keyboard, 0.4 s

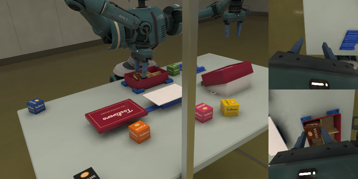R -3 392 1026, -14 99 -10, -52 1 85, 51. L 528 313 1309, 0 100 0, -94 0 -34, 66. Base. Camera 469, -3 42 91, 100 8 0

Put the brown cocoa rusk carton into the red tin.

R> a8 r17 s1 i6 l10 x3
